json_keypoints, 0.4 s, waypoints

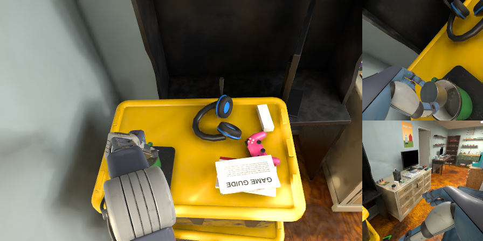R 507 -24 1403, -10 76 -65, 99 16 3, 81, tips 13 -10 103, 18 89 104, 3 90 105, -11 90 102. L 27 697 1170, 0 0 -100, 5 -100 0, 24, tips 12 -14 104, 12 -64 105, 5 -37 53, -8 -36 47. Camera 274 219 1963, -12 60 -79, 99 4 -12
{"right": {"points": [518.9, -114.3, 1481.0, 457.4, -31.4, 1401.8, 556.8, -15.7, 1404.9], "thumb": [12.5, -10.3, 103.3], "index": [17.8, 89.0, 104.3], "middle": [3.3, 89.6, 105.3], "ring": [-10.6, 89.9, 102.2]}, "left": {"points": [27.8, 696.6, 1290.3, 28.5, 674.4, 1170.3, 26.5, 718.8, 1170.4], "thumb": [12.2, -13.8, 104.4], "index": [12.3, -64.5, 105.1], "middle": [5.3, -37.2, 53.1], "ring": [-8.4, -35.9, 47.1]}}

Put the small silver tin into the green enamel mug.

{"right": {"points": [519.0, -114.7, 1481.0, 457.6, -31.8, 1401.8, 556.9, -16.2, 1405.0]}, "left": {"points": [27.9, 695.7, 1250.7, 28.3, 681.3, 1130.7, 27.5, 710.7, 1130.8], "thumb": [13.6, -24.2, 103.4], "index": [13.6, -53.8, 104.3], "middle": [5.3, -36.3, 54.3], "ring": [-8.3, -34.5, 47.7]}}
